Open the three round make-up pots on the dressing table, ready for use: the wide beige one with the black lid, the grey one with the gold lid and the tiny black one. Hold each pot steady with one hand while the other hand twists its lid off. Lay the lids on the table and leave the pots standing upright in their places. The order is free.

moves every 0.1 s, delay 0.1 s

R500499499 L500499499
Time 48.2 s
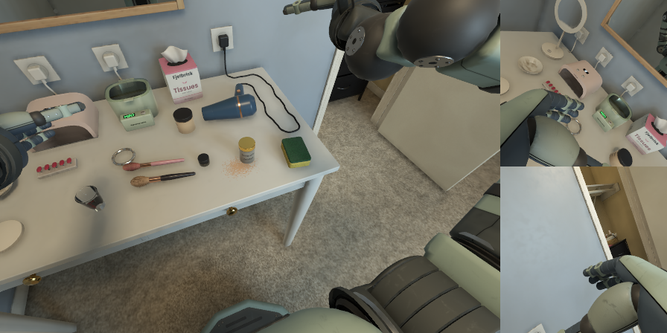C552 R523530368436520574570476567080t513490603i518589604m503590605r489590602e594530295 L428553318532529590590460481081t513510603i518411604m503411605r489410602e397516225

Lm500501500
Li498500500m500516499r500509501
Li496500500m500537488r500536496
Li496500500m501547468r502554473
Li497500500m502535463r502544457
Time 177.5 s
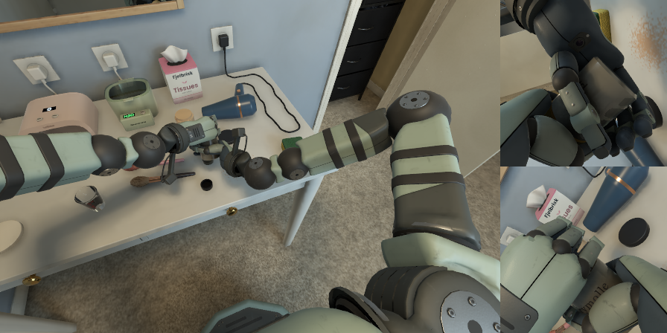C552 R463606352401498514511552585006t514526602i518548602m504541602r490545599e569562326 L470604363494557582403516481000t513469601i519450602m503464601r490454602e413538275

hold
hold
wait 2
L497495500
L497493501
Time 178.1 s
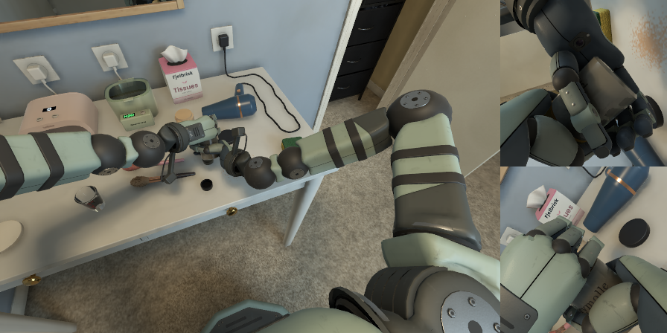C552 R463606352401498515512552585006t514526602i518548602m504541602r490545599e569562326 L470603364494557582403516481000t513469601i519450602m503464601r490454602e414537275

L497492502501500500500
R502502499499500501500 L497492502
L496491503500500499500
R502504498 L496491503
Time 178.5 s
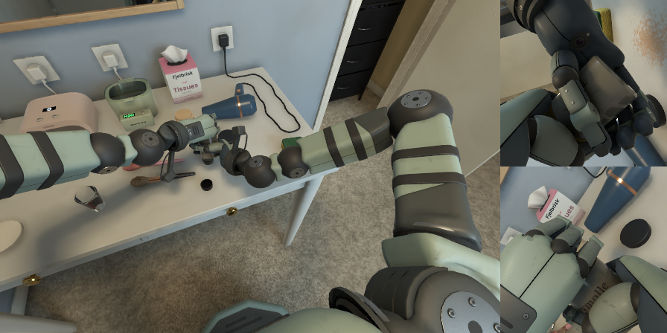C552 R463605352401498514511552585006t514526602i518548602m504541602r490545599e569562325 L470602364495557582403517482000t514469601i519450602m503464601r490454602e414537275

hold
L497492502t502481492
Rt499523492i500492498
hold
hold
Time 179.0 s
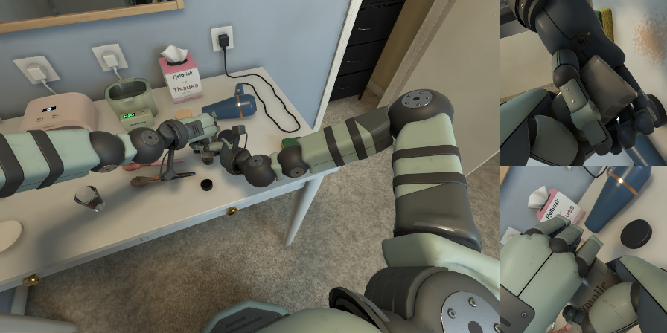C552 R463605352401498514511552585006t514526602i518549602m504541602r490545599e569562325 L470602365495557582403517482000t515468601i519450602m503464601r490454602e414537275

L496490503
L496488504
L495486506
L495485506
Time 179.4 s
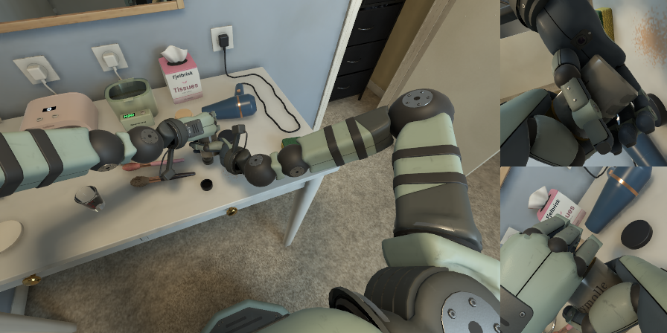C552 R463605353401498514511552585006t514526602i518549603m504541602r490545599e569561325 L470601365495557582403516483000t515468601i519450602m504464601r490454602e414537275

Rt502526489i498490496m500497498r500502501 L495484507t501479490i498512496
L495484507
L495485506
hold
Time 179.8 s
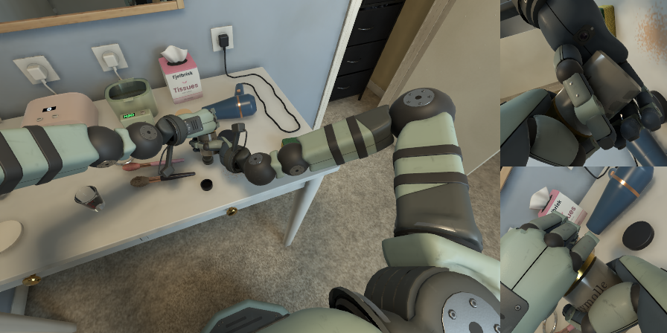C552 R464607352401499514511552584004t515528601i517548602m504540601r490548600e569562325 L469597368495556583403517482000t515459597i518453602m504464601r490454602e414536274

Rt501523491 Lt501487494i499513495m501504499r500503500
Lt498514508i500493503m500495505r500501500
Lt498511508i500497503m500494505r500503500
Lt499507506i500500502
